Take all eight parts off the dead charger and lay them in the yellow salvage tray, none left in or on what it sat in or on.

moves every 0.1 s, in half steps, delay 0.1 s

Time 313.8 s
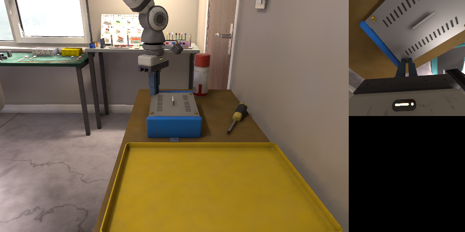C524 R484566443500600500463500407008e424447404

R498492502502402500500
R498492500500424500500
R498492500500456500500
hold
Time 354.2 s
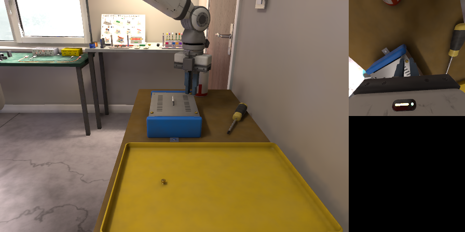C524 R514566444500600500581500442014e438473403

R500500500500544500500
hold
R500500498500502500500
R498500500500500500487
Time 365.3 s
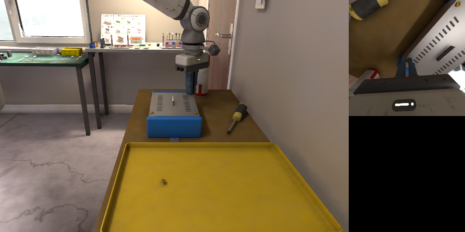C524 R514566444500600499447499415008e438474403

R500498500502388500500
R500498500502404500500
R500498500502424502510
R500498500502456502506
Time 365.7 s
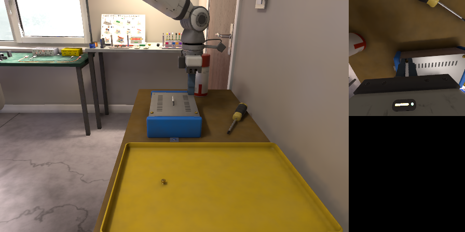C524 R514566444500600500518500402007e438473403

R500498500500484500500
hold
R498500500500504500500
R500500500500522500500
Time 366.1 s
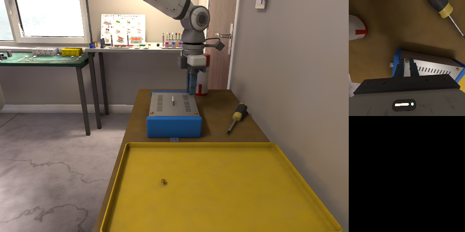C524 R514566444500600500531500405013e438473403

R500500500500548500500
R500500500500578500500
R500500500500600500500
R500500500500612500500
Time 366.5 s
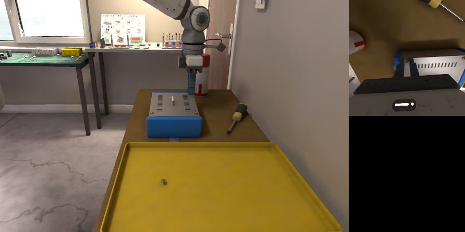C524 R514566444500600500489500401013e438473403

R498500500498614500500
R498500500498614500500
R500500500498614498500
R500500500498614498500
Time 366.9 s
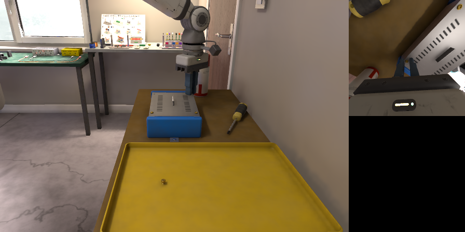C524 R514566444500600500419500441013e438473403

R500498500500614500500
R500498500500614500500
R500500498500614500500
R498500500498614500500
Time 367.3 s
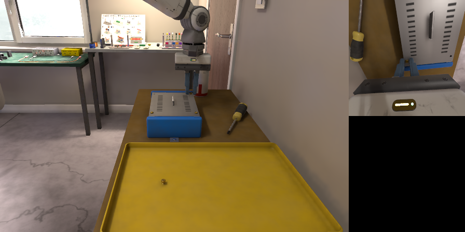C524 R514566443500600500402500520013e438473403

R500500500498614500500
R500500500500614500500
R500500500500612500500
R500498500500592500500
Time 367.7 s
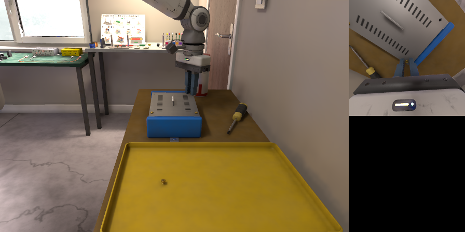C524 R514566443500600500448500585013e438473403

R500500500500566500500
R500500500500536500500
hold
hold
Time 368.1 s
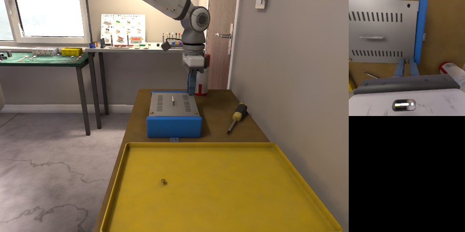C524 R514566443500600500486500599013e438473403

R498498500500498500487
hold
hold
R500500500
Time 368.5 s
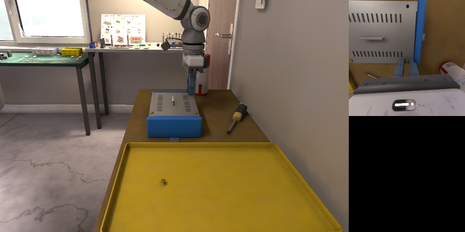C524 R514566444500600500486500599008e438473403

hold
hold
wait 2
R500500500500478500500
R500500500500452500500
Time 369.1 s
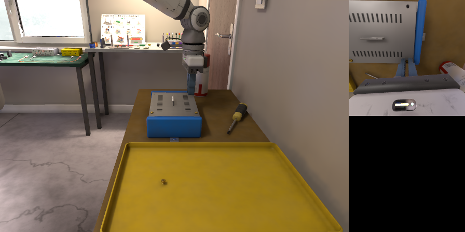C524 R514566443500600500481500598008e438473403

R500500500500422500500
R500500500502400500500
R500500500502388500500
R500500502502386500500
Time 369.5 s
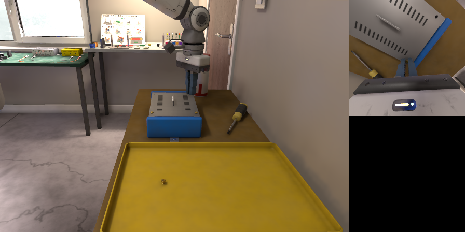C524 R514566443500600500424500565008e438473403

R500500502502386500500
R500498502500386500500
R500498502500386502500
R498498502502386502500
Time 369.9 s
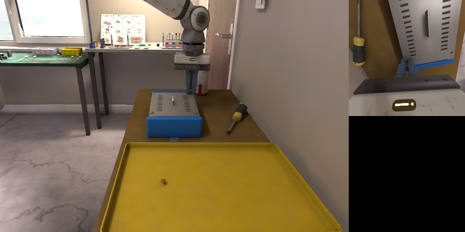C524 R514566443500600499401500488008e438473403

R498498502502386502500
R498496502502386502500
R498496502502384502500
R498496502502386502500
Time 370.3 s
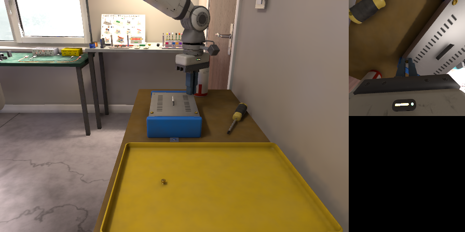C524 R514566443500600499442500418008e438473403

R498496500502386500500
R498496500502390500500
R498498500500408500500
R498498500500434502500
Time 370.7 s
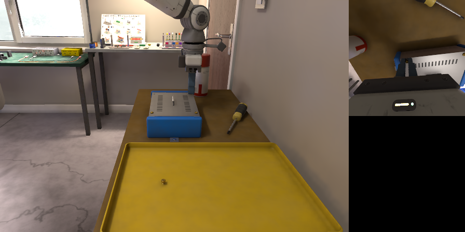C524 R514565444500600500515500401008e438473403

R498498500500464502500
hold
hold
hold
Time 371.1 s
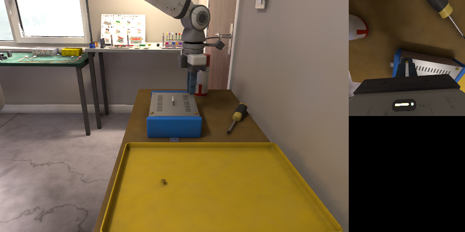C524 R514565444500600500531500405008e438473403

R498488500
R498476498500502500500
R497462490500512500500
R496458476500526500500
R491462451500544500500
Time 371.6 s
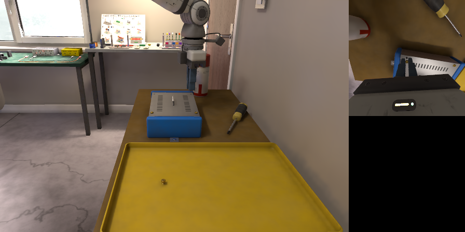C524 R514560442500600500525500403008e437467401

R483474425500562500500
R479486407498580500500
R479494401498594500500
R479500401498602500500
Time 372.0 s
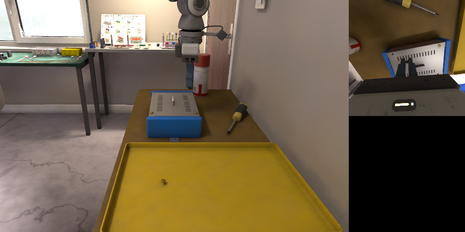C524 R510555426500600500476500403008e434452392

R479498405498604500500
R482498411498604500500
R482500415500604500500
R482500415500604500500
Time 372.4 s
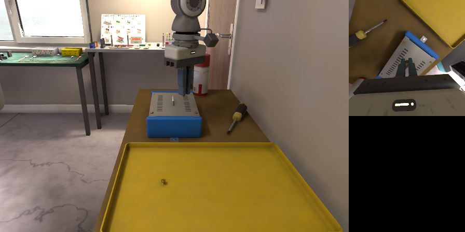C524 R507555409500600500421500438008e433445384

R482498415498604500500
R482498417498604500500
R482500417498604500500
R482500413500606500500
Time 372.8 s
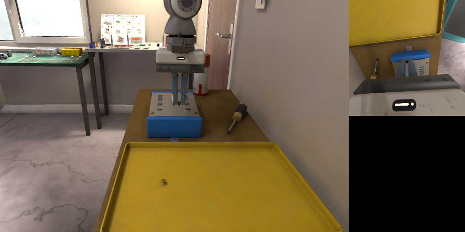C524 R502555389500600500402500519008e431438372

R480500411500606500500
R479502407498604502500
R479510405498600502500
R482528413498592500500
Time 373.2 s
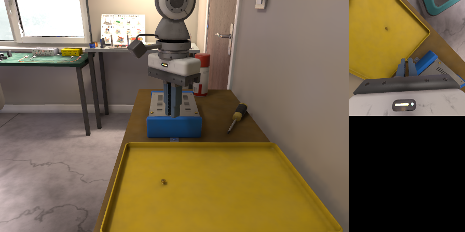C524 R499555372500600500435500576008e430434365

R485544427500580500500
R489562451500564500500
R494570468498550500500
R497558486498528500500
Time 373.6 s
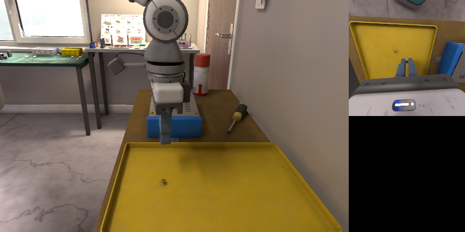C524 R495566356500600500493500600008e434439356

R498538496500510500500
R498518500
R500506500
hold
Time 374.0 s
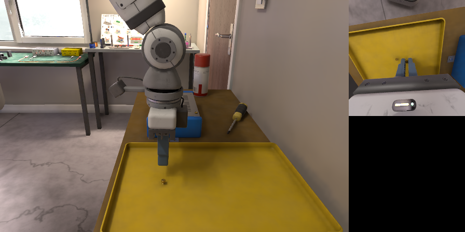C524 R495573355500600500501500600008e436443356

hold
R500508500
R500518498
R500524498
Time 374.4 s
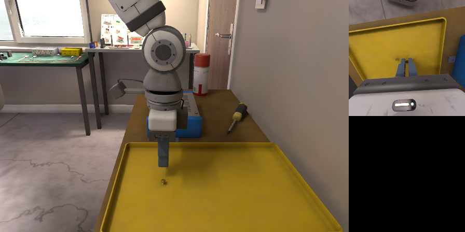C524 R495575355500600500501500600008e436443356

R500522500500500498500
R500516500
R500512500
hold
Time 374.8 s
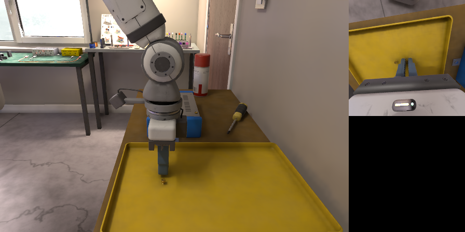C524 R495579354500600500501500600008e438446355

hold
R500502500500500500510
hold
hold
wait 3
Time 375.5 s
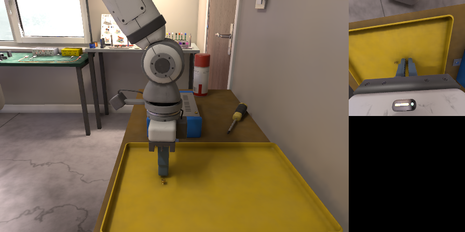C524 R495579354500600500501500600012e438446355

hold
hold
R500496500
R500484500
R500468500500502500496
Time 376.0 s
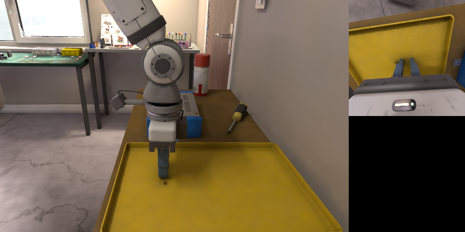C524 R495578354500600500501500600018e438446355

R500444504500518500500
R501428508500540500500
R508422522500566500500
R514428535500586500500
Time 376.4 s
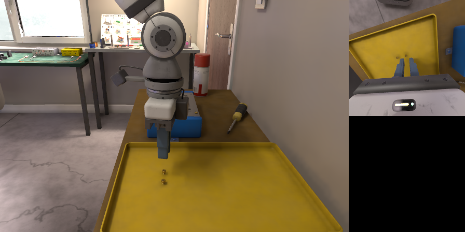C524 R496565356501600500528500596014e432437357

R522448551500598502500
R526470562500602502500
R527488566498604500500
R527496564498604500500
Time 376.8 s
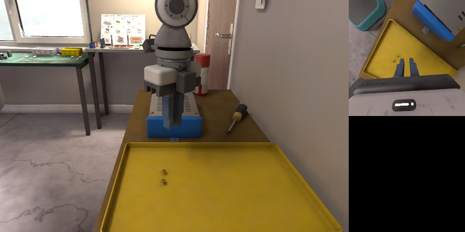C524 R501557369500600500585500553014e431436363

R527498564500604500500
R526500562500602498500
R527502564500602498500
R529500568500602498500
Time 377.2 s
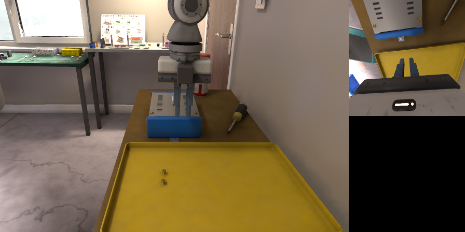C524 R506557382500600499598500481014e434441370

R529502572500604500500
R531506574500602500500
R529516572500590500500
R527526564500572498500
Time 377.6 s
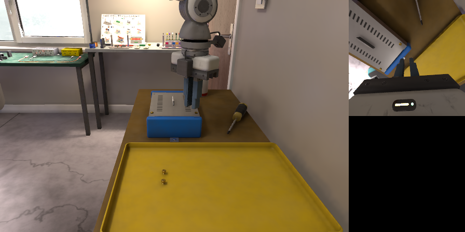C524 R512558395500600500567500426014e436447376

R517530543500544498500
R510528521500518500500
R504516506
R500506502
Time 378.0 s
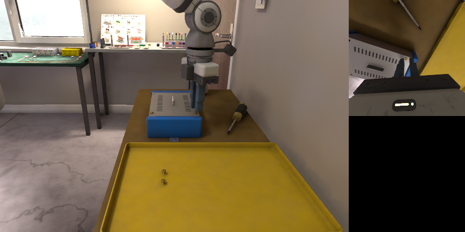C524 R516564403499600499545500411014e440456382

hold
hold
hold
R500502502
R498502506
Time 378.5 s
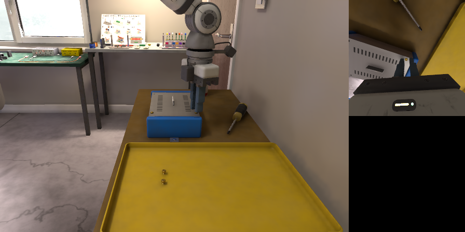C524 R515564404500600500545500411014e440456382

R498504504
R500506502
R500508500
R500508500
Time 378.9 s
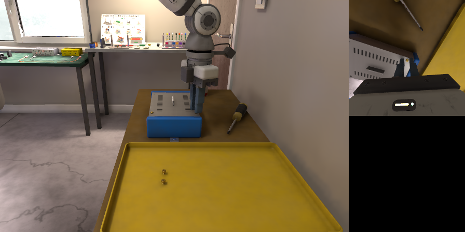C524 R515565404500600500545500411014e440457382

R498506500
R498506500
R500506500
R500506500
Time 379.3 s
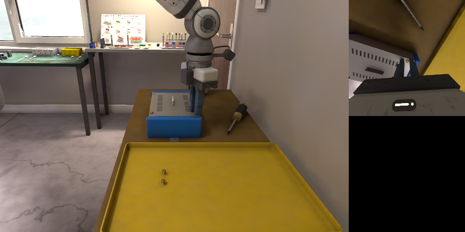C524 R515566404500600500545500411014e440457383

R500500500
hold
hold
hold
hold
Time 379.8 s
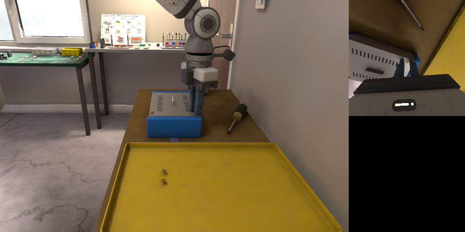C524 R515566404500600500545500411014e440457383

hold
R500500500502502498500
R502500500502502498487
hold
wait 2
